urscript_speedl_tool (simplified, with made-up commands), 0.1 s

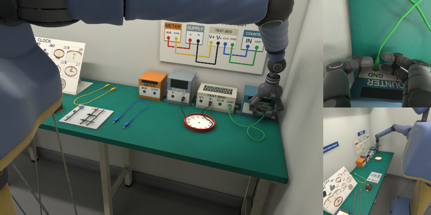R 525 618 1109, 2 100 7, -97 1 23, 19, tips 0 -22 159, 15 20 160, -15 20 160. Base. Camera 660, 2 47 88, 100 -4 0

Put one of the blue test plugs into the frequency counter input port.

speedl(in_tool([0.011, 0.002, -0.048, 0.00, 0.00, 0.00]), a=5)
rq_move(217)
set_thumb([0.000, -0.023, -0.002])
set_index([0.000, 0.041, -0.001])
set_middle([0.000, 0.032, 0.000])
set_base([0.000, 0.000, 0.00])
